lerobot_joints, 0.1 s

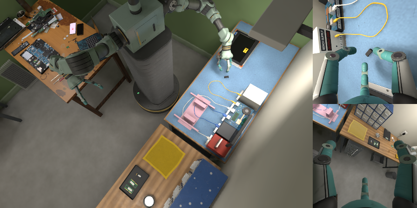R joints 140 29 72 133 27 133 49, 204 -513 453, 78 4 -63, 11 -99 8, 142, tips 0 -82 147, 71 41 147, -71 41 147. L joints 11 58 -25 94 88 -48 48, 513 377 86, 57 -38 -73, -77 -54 -33, 47, tips 0 31 147, 28 -16 147, -27 -16 147. Torso joints 485. Base. Camera 800 -374 1379, -31 12 -94, 63 77 -11
{"right_j1.pos": 139.7, "right_j2.pos": 29.2, "right_j3.pos": 72.2, "right_j4.pos": 133.3, "right_j5.pos": 27.1, "right_j6.pos": 132.6, "right_j7.pos": 49.4, "right_grip.pos": 100, "right_thumb_x.pos": 0.0, "right_thumb_y.pos": -81.9, "right_thumb_z.pos": 146.7, "right_index_x.pos": 70.7, "right_index_y.pos": 40.8, "right_index_z.pos": 146.7, "right_middle_x.pos": -70.7, "right_middle_y.pos": 40.8, "right_middle_z.pos": 146.7, "left_j1.pos": 11.2, "left_j2.pos": 57.9, "left_j3.pos": -25.1, "left_j4.pos": 93.8, "left_j5.pos": 87.9, "left_j6.pos": -47.8, "left_j7.pos": 47.7, "left_grip.pos": 33, "left_thumb_x.pos": 0.0, "left_thumb_y.pos": 31.1, "left_thumb_z.pos": 147.0, "left_index_x.pos": 27.6, "left_index_y.pos": -16.0, "left_index_z.pos": 146.8, "left_middle_x.pos": -27.1, "left_middle_y.pos": -16.1, "left_middle_z.pos": 147.0, "t1.pos": 485.0, "forward.pos": 0.0, "left.pos": 0.0, "turn_left.pos": 0.0}

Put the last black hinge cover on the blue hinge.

{"right_j1.pos": 139.8, "right_j2.pos": 29.2, "right_j3.pos": 72.1, "right_j4.pos": 133.3, "right_j5.pos": 27.0, "right_j6.pos": 132.5, "right_j7.pos": 49.3, "right_grip.pos": 100, "right_thumb_x.pos": 0.0, "right_thumb_y.pos": -81.8, "right_thumb_z.pos": 146.7, "right_index_x.pos": 70.7, "right_index_y.pos": 40.8, "right_index_z.pos": 146.8, "right_middle_x.pos": -70.7, "right_middle_y.pos": 40.8, "right_middle_z.pos": 146.8, "left_j1.pos": 14.7, "left_j2.pos": 53.7, "left_j3.pos": -26.8, "left_j4.pos": 88.1, "left_j5.pos": 91.0, "left_j6.pos": -49.1, "left_j7.pos": 39.1, "left_grip.pos": 33, "left_thumb_x.pos": 0.0, "left_thumb_y.pos": 30.7, "left_thumb_z.pos": 147.1, "left_index_x.pos": 27.2, "left_index_y.pos": -15.7, "left_index_z.pos": 146.7, "left_middle_x.pos": -27.2, "left_middle_y.pos": -16.3, "left_middle_z.pos": 146.9, "t1.pos": 485.0, "forward.pos": 0.0, "left.pos": 0.0, "turn_left.pos": 0.0}
